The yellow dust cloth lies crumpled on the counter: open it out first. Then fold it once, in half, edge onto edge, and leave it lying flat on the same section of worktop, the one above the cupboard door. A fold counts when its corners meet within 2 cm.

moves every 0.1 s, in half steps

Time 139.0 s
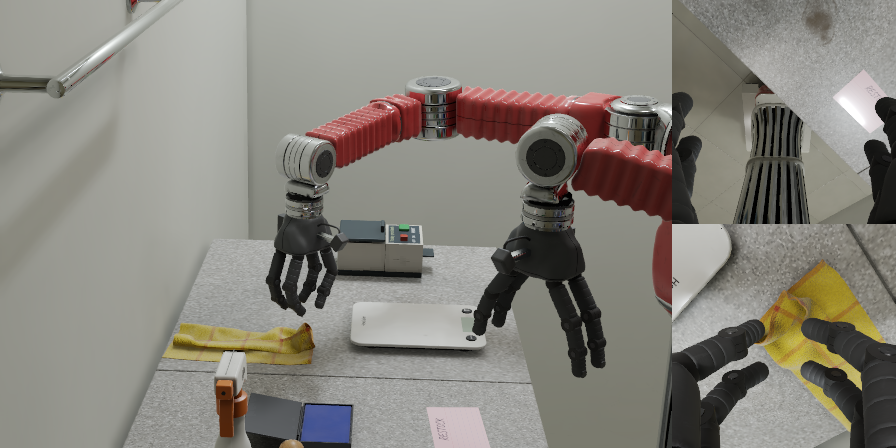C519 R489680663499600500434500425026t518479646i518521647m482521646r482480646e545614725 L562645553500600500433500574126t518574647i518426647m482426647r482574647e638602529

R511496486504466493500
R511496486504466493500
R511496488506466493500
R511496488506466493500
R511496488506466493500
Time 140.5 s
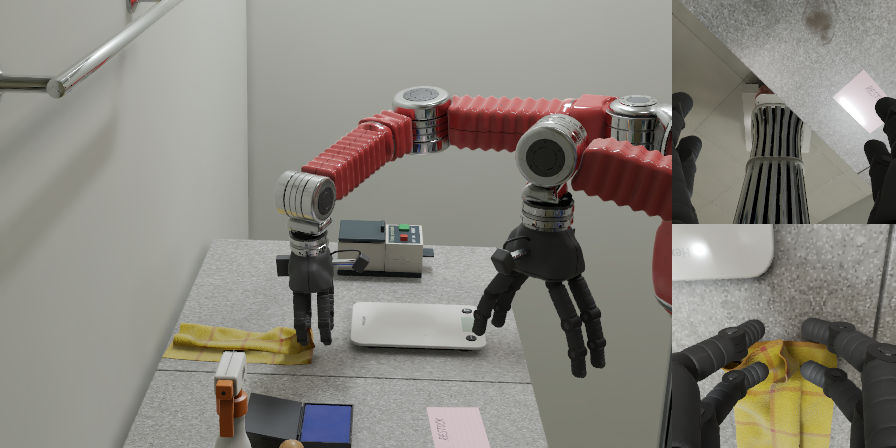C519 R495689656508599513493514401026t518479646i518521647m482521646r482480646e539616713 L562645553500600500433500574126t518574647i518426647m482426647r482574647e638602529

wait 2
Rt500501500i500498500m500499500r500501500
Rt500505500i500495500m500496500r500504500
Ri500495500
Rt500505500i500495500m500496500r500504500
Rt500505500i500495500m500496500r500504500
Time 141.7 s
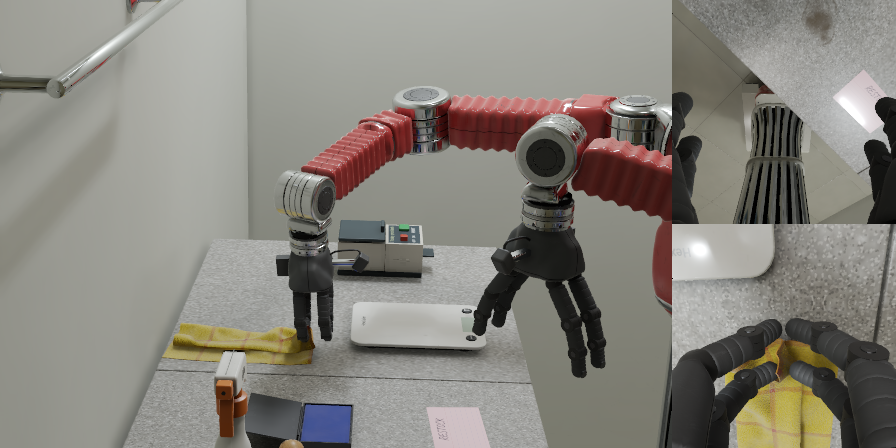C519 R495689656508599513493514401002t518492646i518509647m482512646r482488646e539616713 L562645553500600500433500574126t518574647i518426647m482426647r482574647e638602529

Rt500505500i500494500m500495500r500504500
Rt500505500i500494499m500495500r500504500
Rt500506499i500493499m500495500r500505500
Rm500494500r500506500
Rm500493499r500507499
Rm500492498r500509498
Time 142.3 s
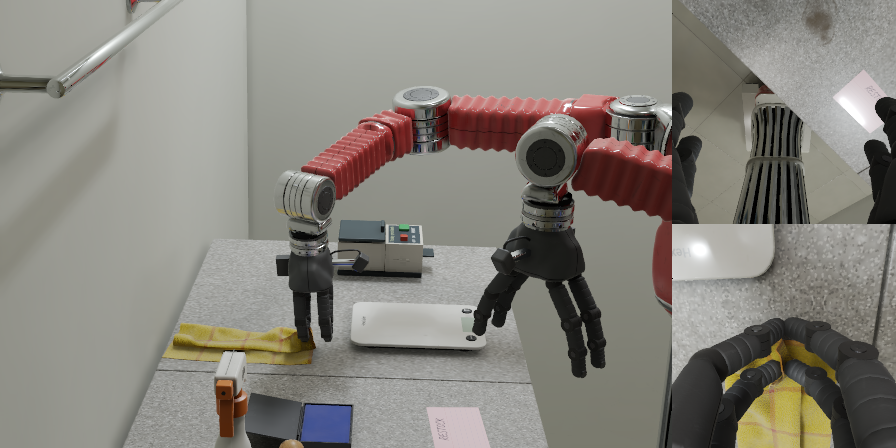C519 R495689656508599513493514401000t518495648i518507649m482508649r482492649e539616713 L562645553500600500433500574126t518574647i518426647m482426647r482574647e638602529

Rt500511494i500482491m500484492r500515492
Rt500522487i500467479m500469480r500531481
Rt500532479i500455465m500456466r500544467
Rt500534476i500452460m500453461r500547462
R502496498502500500500
R502496492510500500500
R504496484519500498500
R504498474528500496500
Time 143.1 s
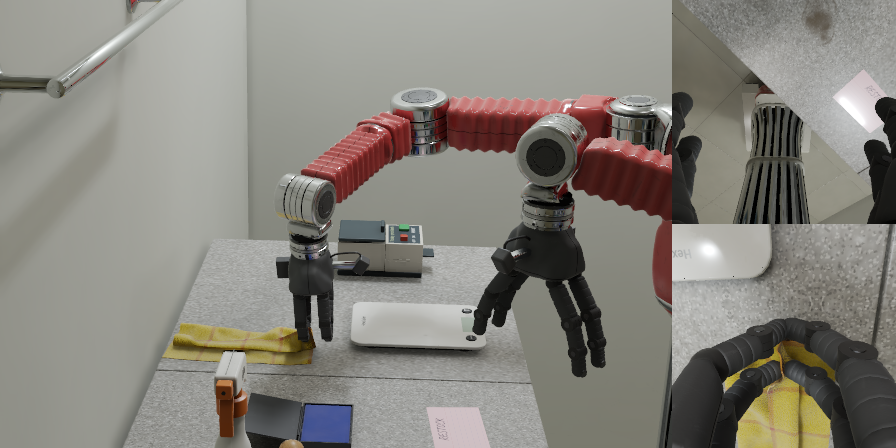C519 R495689655509598520493520402000t518497647i518506648m482507648r482492648e538617709 L562645553500600500433500574126t518574647i518426647m482426647r482574647e638602529

R504500472533500497500
R506502473537500498500
R505506477537500498500
R505510479537500498500
R503512478535500498500
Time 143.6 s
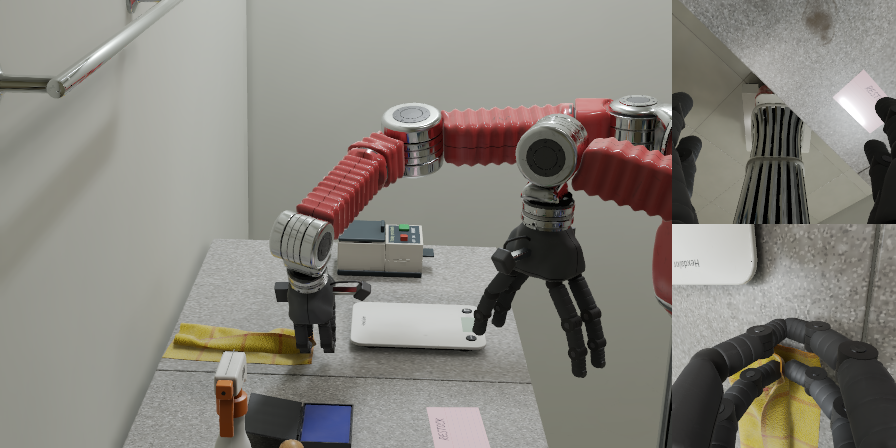C519 R496690649511586550494551414000t518497647i518506648m482507648r482492648e533619686 L562645553500600500433500574126t518574647i518426647m482426647r482574647e638602529

R502512484529500498500e499508422
R503508488521500499500e503508443
R503502495510500500500
hold
hold
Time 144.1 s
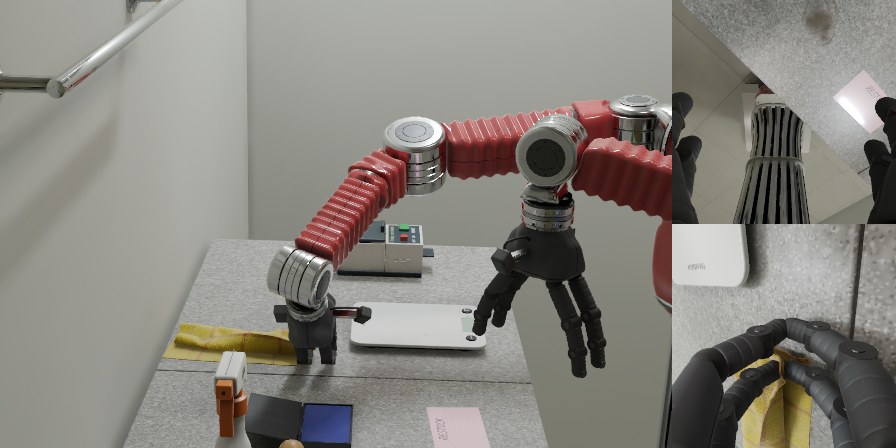C519 R497692646512577563494564423000t518497647i518506648m482506648r482492648e533621674 L562645553500600500433500574126t518574647i518426647m482426647r482574647e638602529

hold
hold
hold
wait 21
R498500498508500500500
R497502493515500497500e505504452
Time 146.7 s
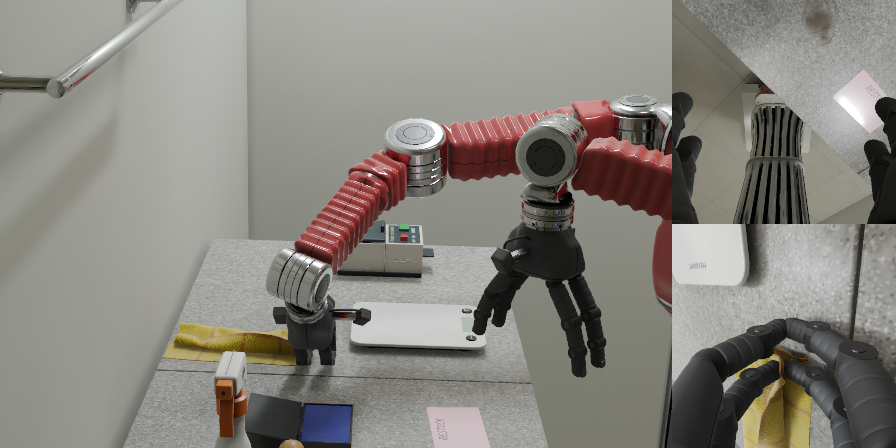C519 R496693646512574566494567426000t518497647i518506648m482506648r482492648e533622672 L562644553500600500433500574126t518574647i518426647m482426647r482574647e638602529

R497504487521500499500
R495502487525500500500
R496502489521498499500m500454462
R498502491515498499500
R499498496508500500500
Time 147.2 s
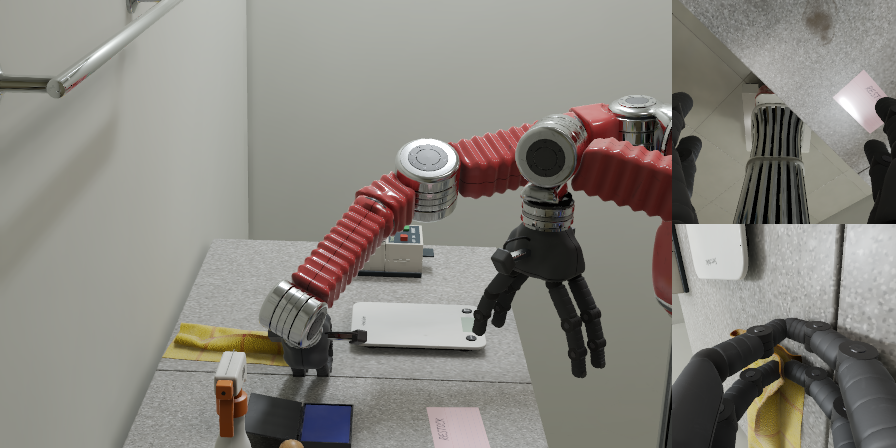C519 R495694643513562577496578438000t518497647i518506648m482506648r482492648e537626657 L562645553500600500433500574126t518574647i518426647m482426647r482574647e638602529

hold
hold
hold
hold
hold
hold
hold
hold
hold
hold
R502498502
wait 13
R502494500
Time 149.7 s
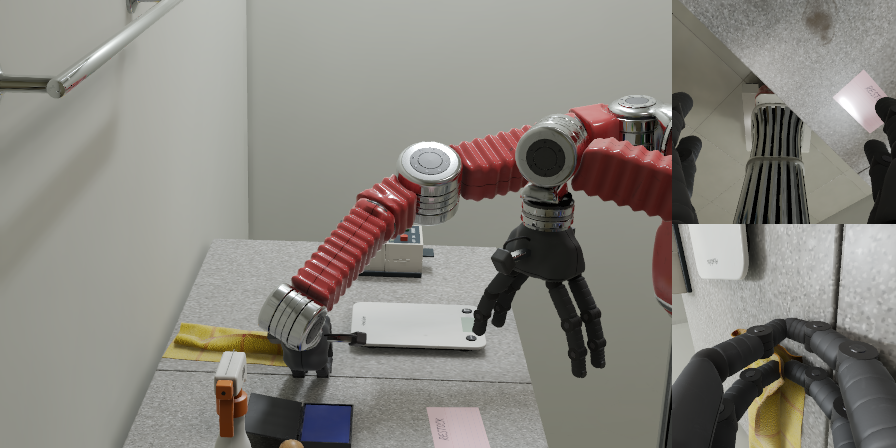C519 R495694643513562578496579438000t518497647i518506648m482506648r482492648e537627655 L562645553500600500433500574126t518574647i518426647m482426647r482574647e638602529

R502492500t500527481i500458468m500460470r500541470
R502490502t500509492i500480486m500481487r500520487
R502492502t500491499i500504497m500504497r500498497
R502492500t500487500i500511499m500511499r500491499
R500488498m500512500r500490500
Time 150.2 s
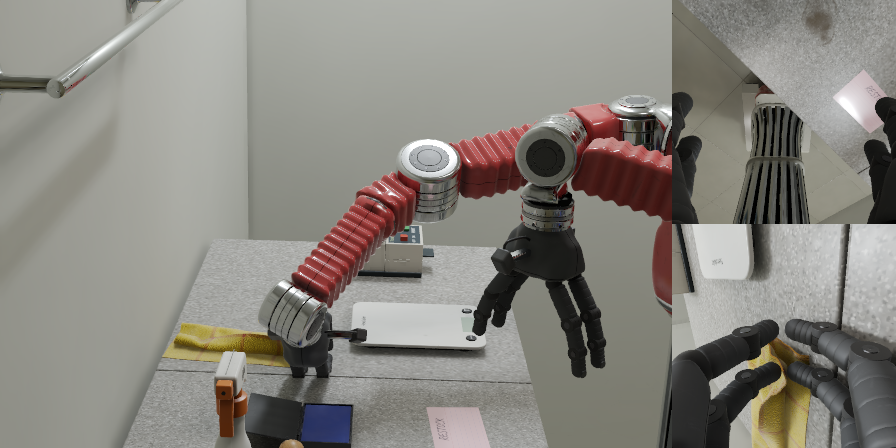C519 R495692643513561578496579438009t518487646i518511646m482512646r482487646e537626656 L562645553500600500433500574126t518574647i518426647m482426647r482574647e638602529

R499470487496500501500m500509501e497474493
R497454479489500502500m500503500r500497500e495456497
R498444489479500503500e485442540
R502446511470500505500m500499500r500501500e477440583
R498452526464500506500
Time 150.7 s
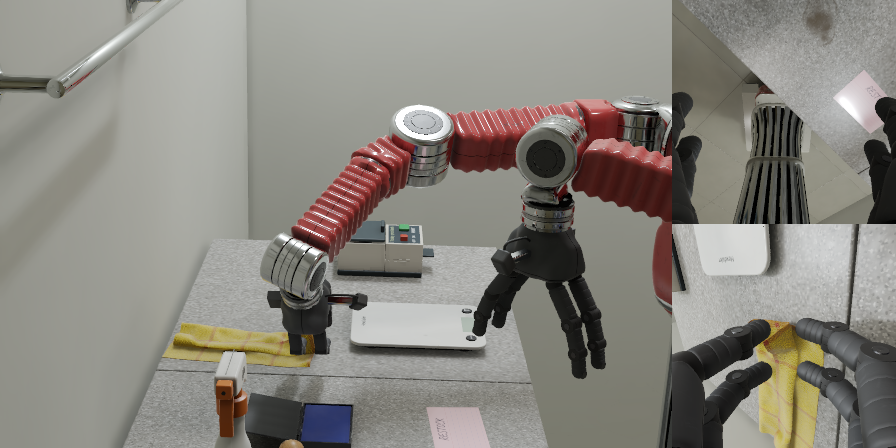C519 R494682641511572569494569428017t518483646i518516647m482518646r482482646e534614664 L562645553500600500433500574126t518574647i518426647m482426647r482574647e638602529

R491460529464500506500
R478470532464502506500
R464480539464502504500
R452494548464500504500
R443500551464500506500
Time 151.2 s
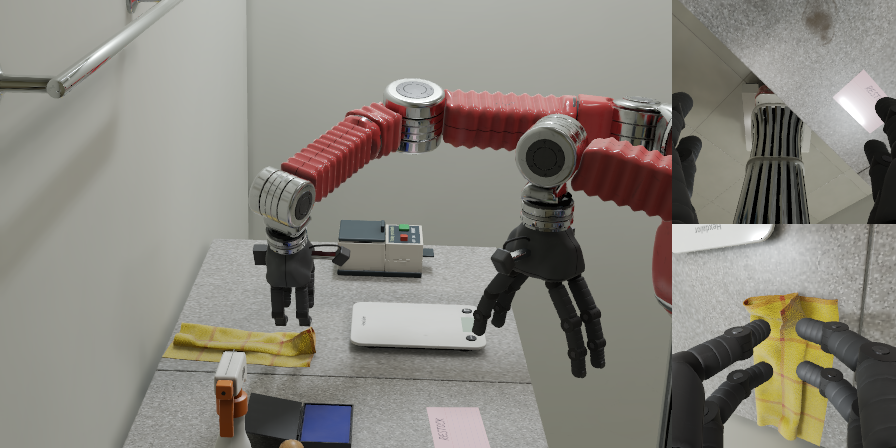C519 R487677649508591542491542410017t518483646i518517647m482517646r482483646e533608688 L562645553500600500433500574126t518574647i518426647m482426647r482574647e638602529

R439502552464500506500
R441502550464500506500
R441504550464500506500
R441504552464500506500
R441504550466500506500
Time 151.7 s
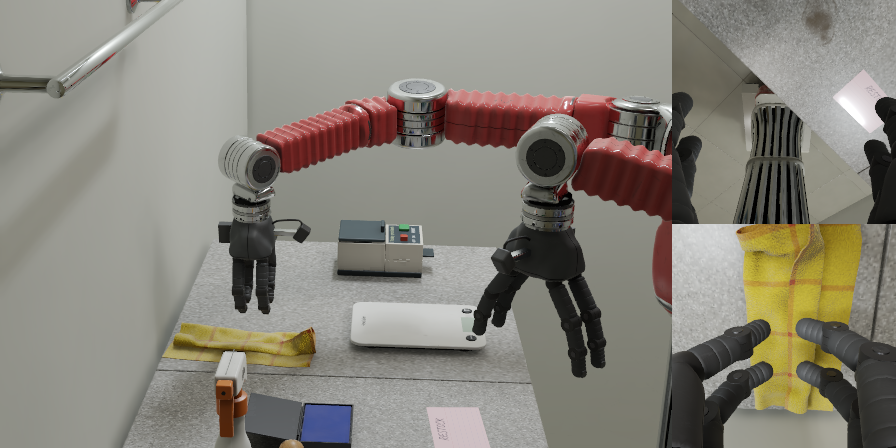C519 R469679663502600506489507401017t518483646i518517647m482517646r482483646e536611703 L562645553500600500433500574126t518574647i518426647m482426647r482574647e638602529

R444504549468500507500
R454502539472500506500
R466500531478500505500
R482498516
R495498505496500501500
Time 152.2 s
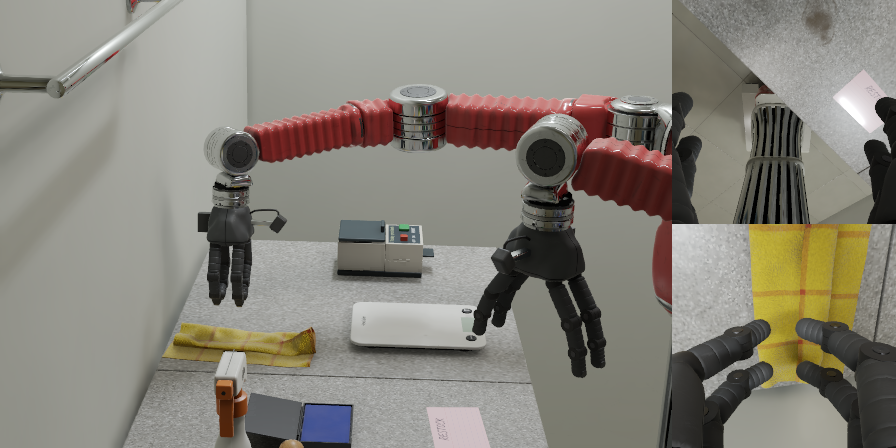C519 R460680670499599488490488401017t518483646i518517647m482517646r482483646e537614707 L562645553500600500433500574126t518574647i518426647m482426647r482574647e638602529

hold
R502498500
hold
hold
R513498499500510500500t500502500i500498499m500498500r500502500
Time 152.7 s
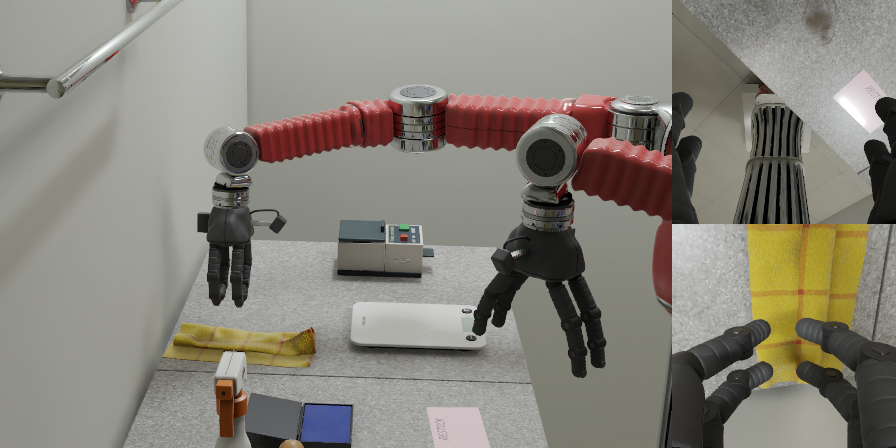C519 R460680670499599487489487401017t518483646i518516647m482517646r482483646e537614707 L562645553500600500433500574126t518574647i518426647m482426647r482574647e638602529

R525498498500518500500t500504499i500493498m500495499r500505499
R536500496500526500500t500501500i500499500m500500501r500500501
R540500495500532500500t500501500i500498500m500498500r500502500
R542502495500534500500t500499501i500502501m500500501r500499501
R544502496498534500500e517492541
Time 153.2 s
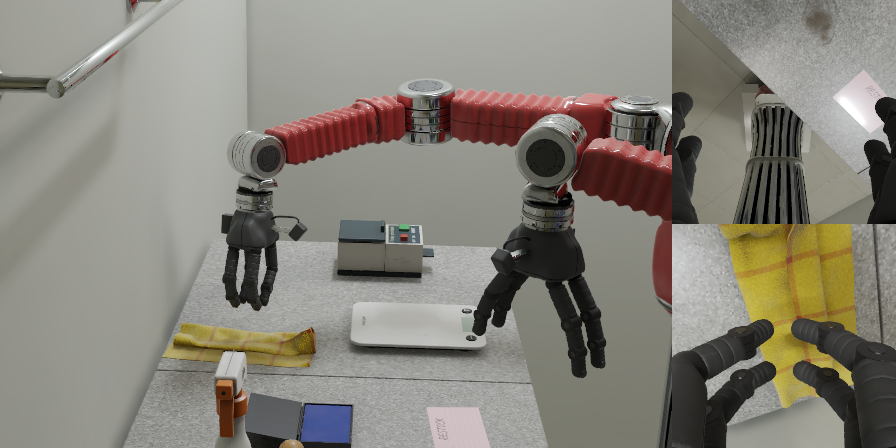C519 R469681668495599489464488408013t518485647i518514646m482515647r482485647e541614717 L562645553500600500433500574126t518574647i518426647m482426647r482574647e638602529

R544502496498534500500
R545502494498534500500
R543502493500532500500
R542502495500534500500
R542502495498534498500
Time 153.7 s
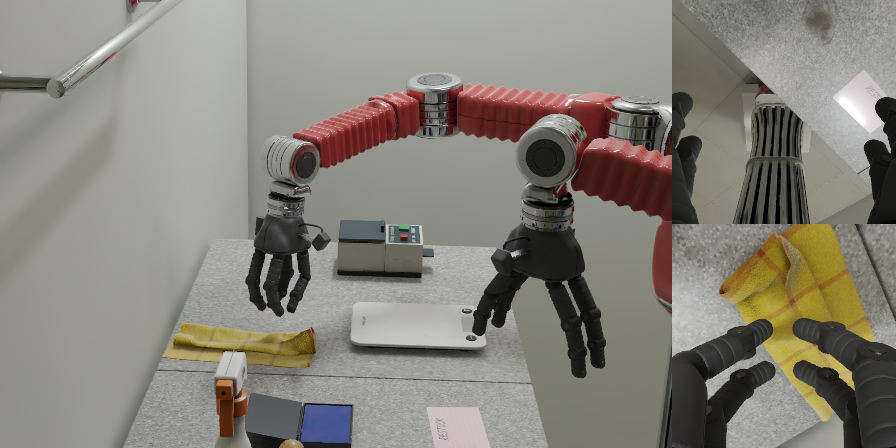C519 R480682667491599490437487423014t518485647i518514647m482515647r482485647e546613726 L562645553500600500433500574126t518574647i518426647m482426647r482574647e638602529

R540502495498532498500
R532502495500524500500
R523500497500518500500
R513498499500510500500
hold
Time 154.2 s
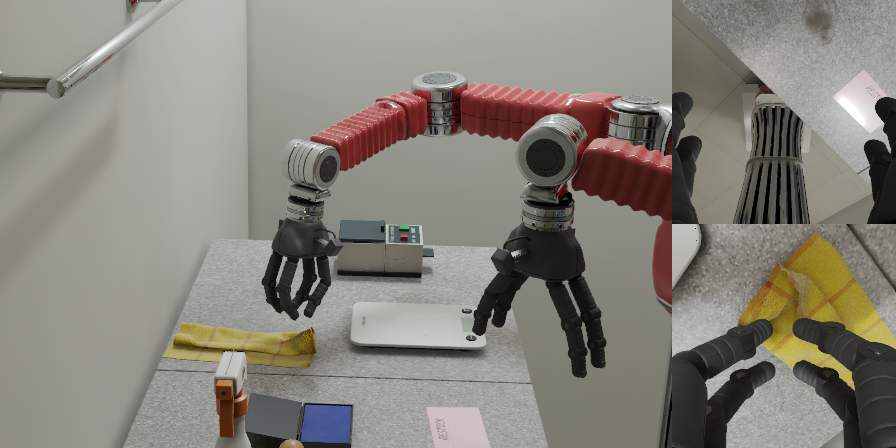C519 R486683665490599491425487435014t518485647i518514647m482515647r482485647e548613730 L562645553500600500433500574126t518574647i518426647m482426647r482574647e638602529

hold
hold
R507518506
R510536509
R506542508
R500538502
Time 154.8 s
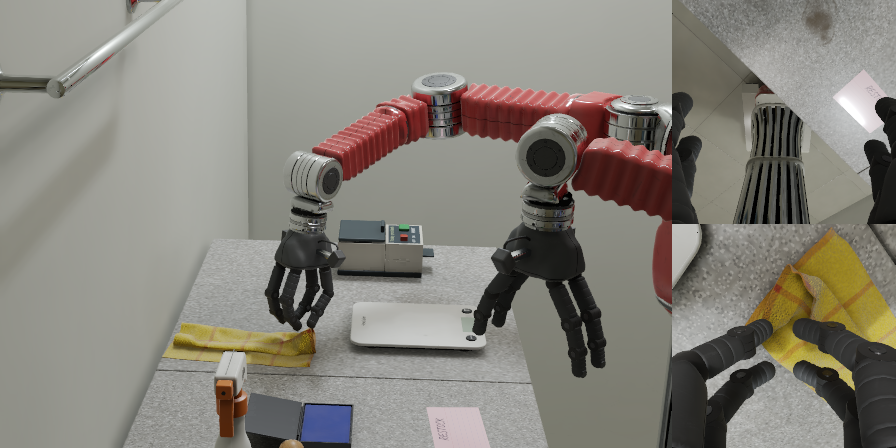C519 R487689667490599491425487435014t518485647i518514647m482515647r482485647e548614730 L562645553500600500433500574126t518574647i518426647m482426647r482574647e638602529

R498534498
R498528498
R498516500
hold
hold
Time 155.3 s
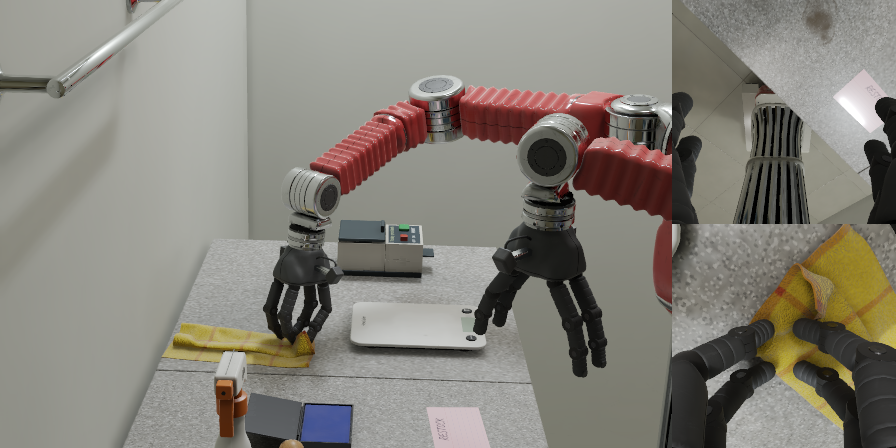C519 R487695666490599491425487435012t518486646i518514647m482515647r482485647e547615728 L562644553500600500433500574126t518574647i518426647m482426647r482574647e638602529

hold
R498502498503500497500t500495501i500504500m500503500r500497500
R498502498505500495500t500490501i500507500m500507500r500492500
R497502495505500495500t500485501i500510500m500510500r500487500
R499502496503500497500t500481500i500511500m500511500r500484499
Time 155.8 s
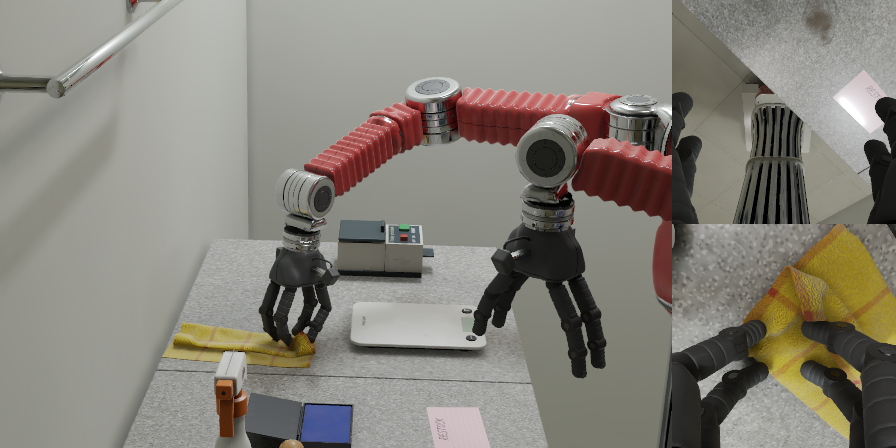C519 R486695665494600494425491434029t518478646i518522647m482522647r482477646e546615726 L562645553500600500433500574126t518574647i518426647m482426647r482574647e638602529

R498502498t500479500i500511500m500511500r500482499
R498502500502500498500t500479499i500512500m500512500r500481498
R498502498t500480499i500512500m500512500r500481499
R498502498502500498500t500483499i500509500m500509500r500484499
R498502498t500489500i500506500r500496501
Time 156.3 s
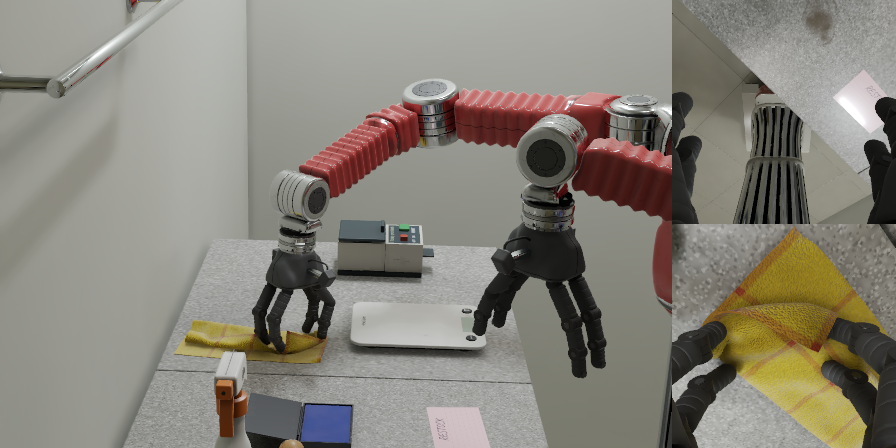C519 R485695664496600495425494434072t518449645i518538647m482538647r482452645e544616723 L562645553500600500433500574126t518574647i518426647m482426647r482574647e638602529

R498502498t500497501i500498500m500497500r500501502
R498500498500500498500t500515502i500484498m500484498r500517501
R497502495t500529499i500468492m500469492r500535496
R495502495500500500500t500538493i500458483m500459483r500548487
R497502495t500529492i500470487m500470487r500534488
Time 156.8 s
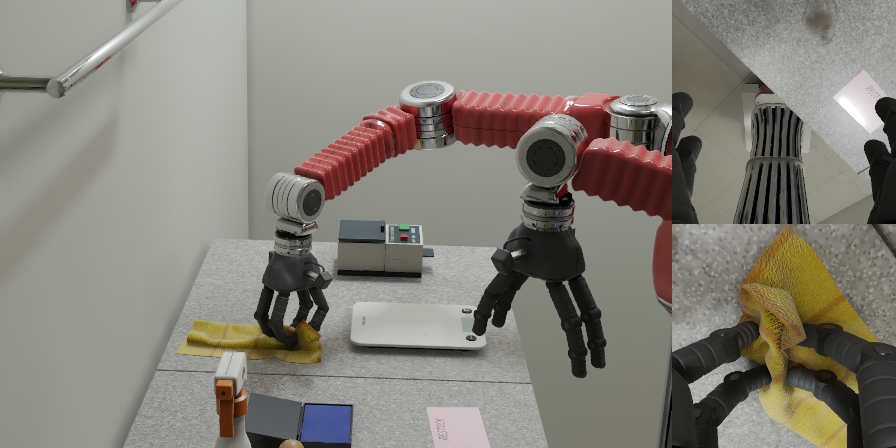C519 R484696663497600496425495434017t518476644i518509639m482509639r482484642e543616721 L562645553500600500433500574126t518574647i518426647m482426647r482574647e638602529

R498498498t500514497i500488498m500488498r500513497
R498496498500500500500t500503502i500501506m500497503r500503502e495492493
R499496496t500500502i500505506m500501504r500500502
R497496495t500500501i500504504m500501503r500500501
Rt500500501i500503503m500502502r500499501
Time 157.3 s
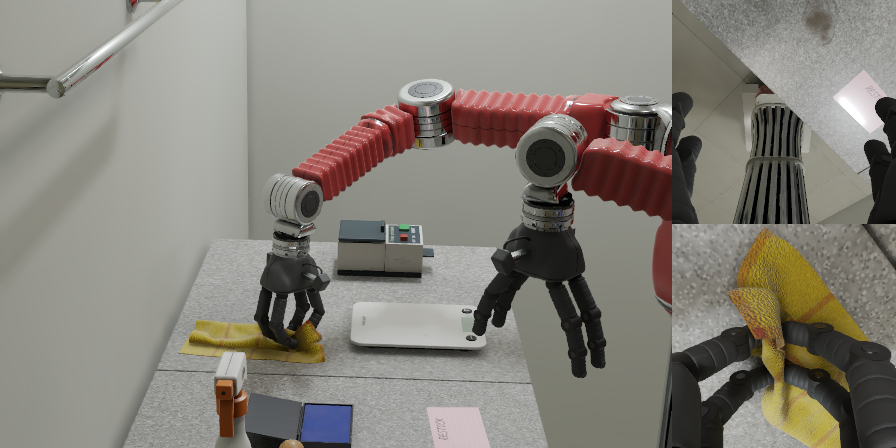C519 R483696662497600497425496434005t518484644i518505642m482506643r482487643e542615719 L562645553500600500433500574126t518574647i518426647m482426647r482574647e638602529

Rt500499502i500503503m500502503r500498502
Rt500498501i500503502m500503502r500497502
Rt500498501i500502502
Ri500502501m500501501
Rr500499501
Rm500501501
Rt500498501i500501501r500499501
hold
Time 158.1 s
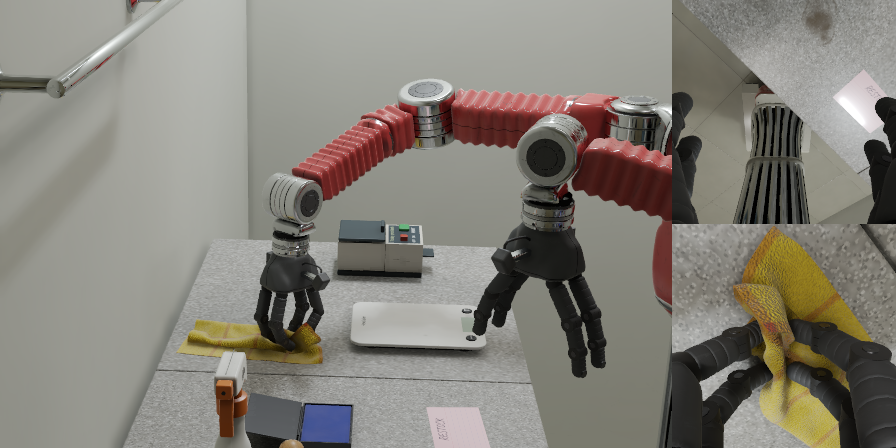C519 R483695662497600496425495434010t518483645i518508645m482509646r482484646e542615719 L562645553500600500433500574126t518574647i518426647m482426647r482574647e638602529

Ri500501500m500501500r500498500
R500500500t500494501i500508501m500507501r500493501
Rt500483502i500522502m500521502r500483501
R500500500t500476501i500531501m500530501r500476501
R500500500t500479500i500528499m500526499r500478500
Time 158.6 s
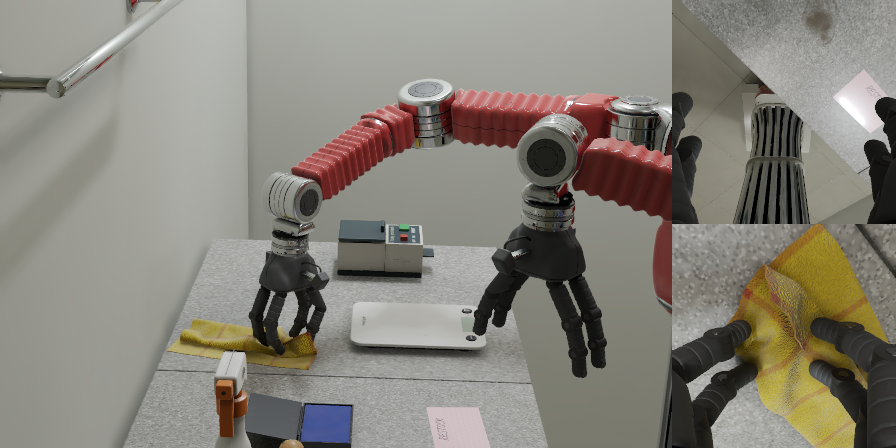C519 R483695661497600496425495434042t518469647i518527648m482528648r482471647e542615719 L562645553500600500433500574126t518574647i518426647m482426647r482574647e638602529

R498502500t500483500i500516499r500482500
Rt500489499m500507499r500486499
R500502500t500493500r500489500
R500502500t500497500
Rt500504501i500495500m500494500r500505501
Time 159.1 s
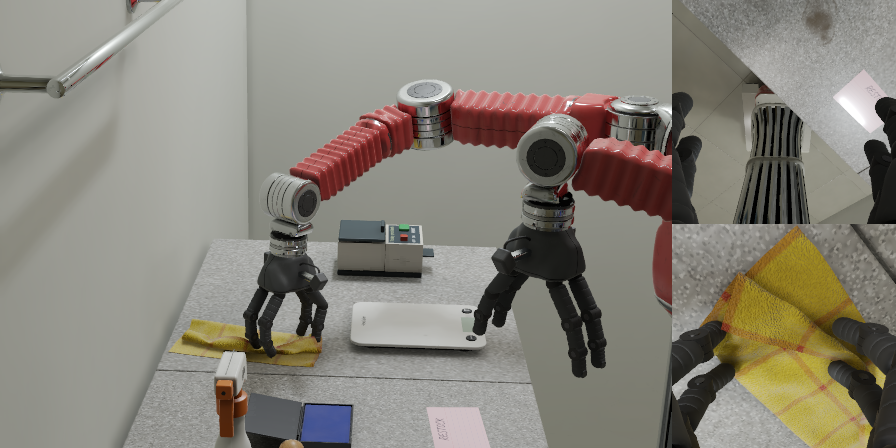C519 R483695661497600497425496434076t518451646i518543647m482543646r482452646e541615718 L562645553500600500433500574126t518574647i518426647m482426647r482574647e638602529

R500502500t500513500i500485499m500485499r500518500
R498502500t500520499i500475496m500475496r500529497
Rt500520497i500476495m500476495r500528495
R498502500t500514498i500486497m500486497r500516497
R498500500t500508500i500494500m500494500r500506500
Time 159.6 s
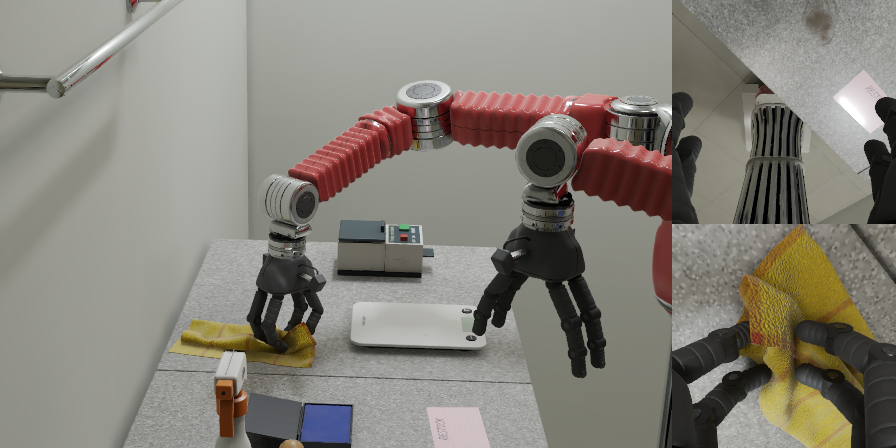C519 R482696660497600497425496434024t518476644i518516642m482515642r482483643e541615717 L562645553500600500433500574126t518574647i518426647m482426647r482574647e638602529

R498498498i500500502m500500502r500501502
R498498498m500501502r500499502
Ri500501502m500501502
R498500500t500500501i500501501m500501501r500498501
R498500500t500499501i500502501m500501501
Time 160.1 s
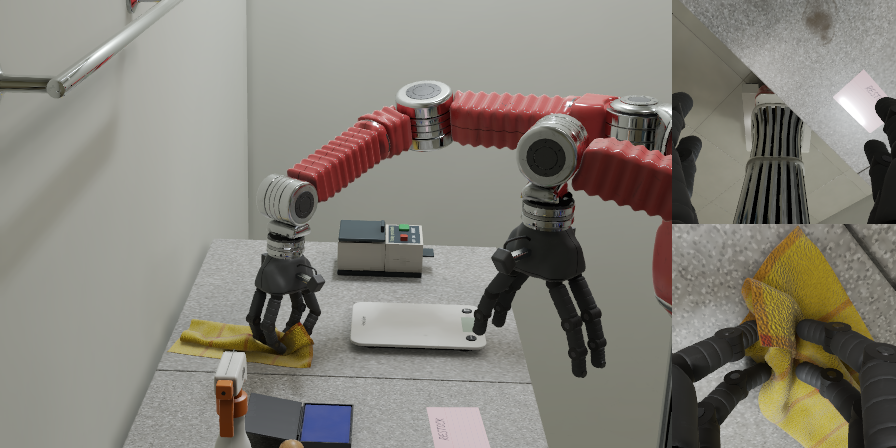C519 R481695660497600496425496434023t518478645i518517645m482517645r482481645e541615717 L562644553500600500433500574126t518574647i518426647m482426647r482574647e638602529

R498500500m500501501
Rm500502501r500499501
Rr500499501
Rt500499501i500501501r500499501
hold
hold
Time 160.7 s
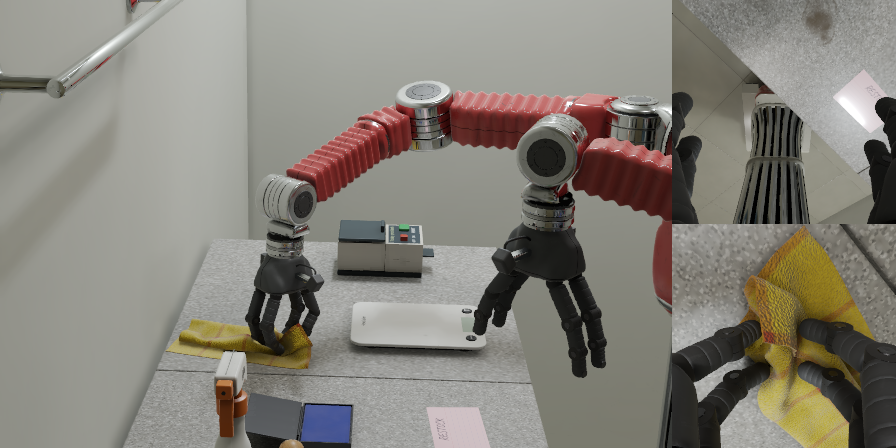C519 R481695660497600496425496434026t518477646i518519646m482518646r482481646e541615716 L562645553500600500433500574126t518574647i518426647m482426647r482574647e638602529

hold
R500498502
R500494502
R500490502
R502488502
R502486500t500501500
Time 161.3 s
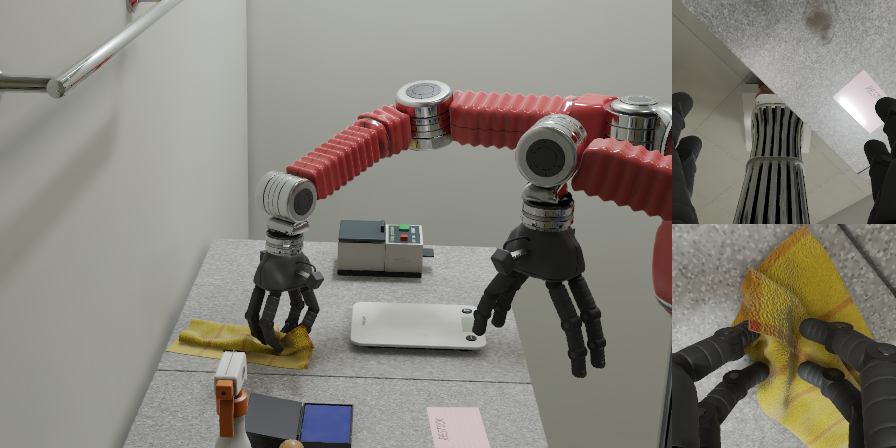C519 R481694660497600497425496434027t518477646i518519646m482518646r482480646e541615717 L562645553500600500433500574126t518574647i518426647m482426647r482574647e638602529

R502486500
R500486500
R500484500
R502468500
R502450500t500499500i500504500m500505500r500497500
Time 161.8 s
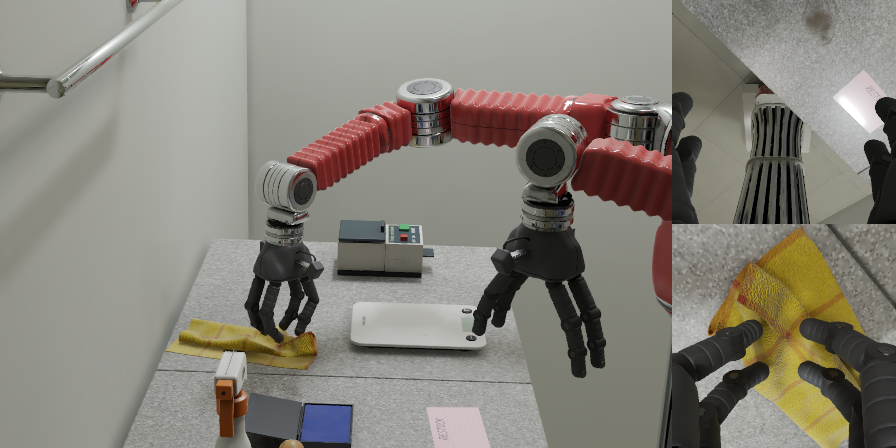C519 R481690660497600496425495434026t518478646i518519646m482518646r482480646e541614717 L562645553500600500433500574126t518574647i518426647m482426647r482574647e638602529

R502440502t500496500i500507500m500508500r500494500
R501436504t500493500i500510500m500511500r500491500
R503440523t500490500i500511500m500511500r500489500
R506448546t500489500i500511500m500511500r500488500
R510462572t500489500i500512500m500511500r500488500
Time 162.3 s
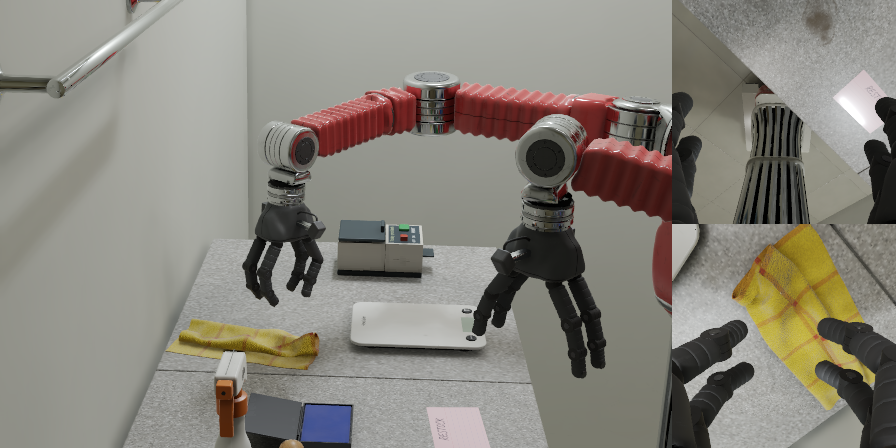C519 R481675664497600496425495434050t518467646i518532647m482532646r482468646e543611722 L562645553500600500433500574126t518574647i518426647m482426647r482574647e638602529

R511478587t500490500i500511500m500511500r500489500
R510490580t500494500r500493500
R507492559
R505494530
R502496509
